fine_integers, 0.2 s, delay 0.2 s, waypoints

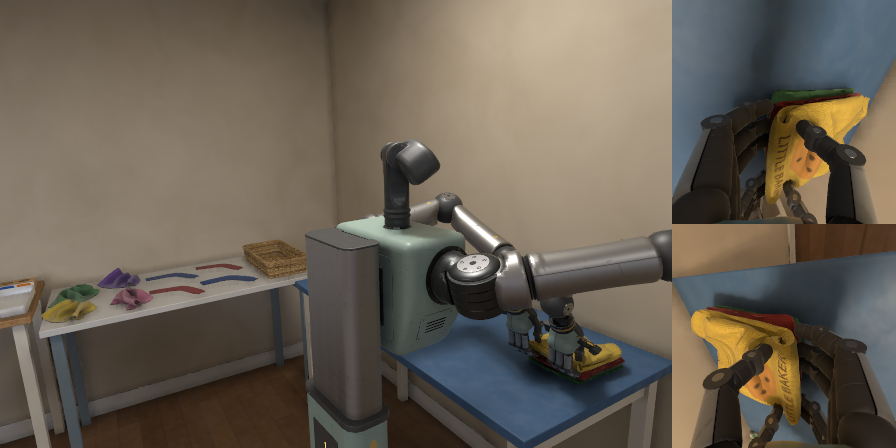R 500 -199 909, 47 4 -88, -88 5 -47, 26, tips 0 -23 145, 23 21 147, 0 21 146, -23 21 147. L 503 -73 910, 47 -5 -88, 88 1 47, 27, tips 0 23 145, 23 -21 147, 0 -21 147, -23 -21 147. Base. Camera -602 -825 1559, 50 84 -21, 86 -52 -5
49964,-19929,90894,-18891,19655,-4257,2557,0,-2252,14491,2303,2066,14659,0,2075,14628,-2303,2090,14654,50333,-7305,90978,19253,19278,4256,2673,0,2331,14494,2303,-2102,14675,0,-2112,14658,-2303,-2141,14684,0,0,0

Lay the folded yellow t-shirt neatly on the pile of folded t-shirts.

49812,-19845,90992,-18858,19698,-4260,3549,0,-2752,14491,2303,2566,14659,0,2575,14628,-2303,2590,14654,50275,-7313,90951,19252,19282,4252,3563,0,2731,14494,2303,-2602,14675,0,-2612,14658,-2303,-2641,14684,4,-16,-3
